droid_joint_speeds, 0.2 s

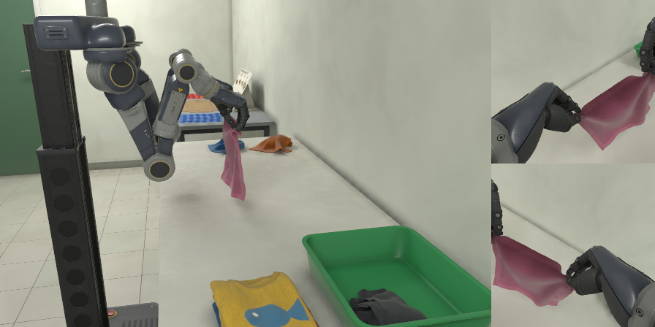R joints -33 27 32 136 0 -113 -3, 414 -133 1097, 15 22 -96, 98 6 17, 0, tips 16 42 123, 22 56 126, 4 53 125, -12 48 121, -28 51 109. L joints 2 27 -26 133 5 -109 29, 414 66 1099, 16 -22 -96, -98 7 -18, 0, tips 15 -38 125, 23 -52 126, 3 -47 125, -12 -47 121, -28 -49 109. Torso joints 650. Base. Camera 222 -1361 1377, 17 94 -31, 98 -18 -1

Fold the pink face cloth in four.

[0.00, 0.00, 0.00, 0.00, 0.00, 0.00, 0.00, 1.00, 0.000, 0.000, 0.000, 0.000, 0.000, 0.000, 0.000, -0.007, -0.002, 0.000, -0.005, 0.000, 0.000, -0.005, 0.000, 0.00, 0.00, 0.00, 0.00, 0.00, 0.00, 0.00, 1.00, 0.000, 0.000, 0.000, 0.000, 0.000, 0.000, 0.000, 0.000, 0.000, 0.000, 0.000, 0.000, 0.000, 0.000, 0.000, 0.000, 0.000, 0.000, 0.00]
